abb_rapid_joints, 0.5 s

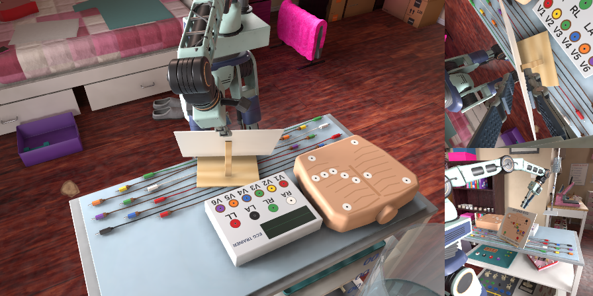R joints 28 68 -8 32 18 111 -94, 536 -237 276, -33 42 -84, 80 -35 -49, 21. Torso joints 417. Base. Camera 1157 -542 860, -65 31 -69, 43 90 0
MoveAbsJ [28.5,68.0,-8.0,31.7,18.4,111.4,-94.3], vmax, fine, tool0;
g_MoveTo 21.1;
Set_torso [417.4];
Set_base [0.0,0.0,0.0];

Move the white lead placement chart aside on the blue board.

MoveAbsJ [26.7,61.5,-8.0,50.0,17.9,99.4,-96.7], vmax, fine, tool0;
g_MoveTo 39.1;
Set_base [-0.1,0.0,0.0];
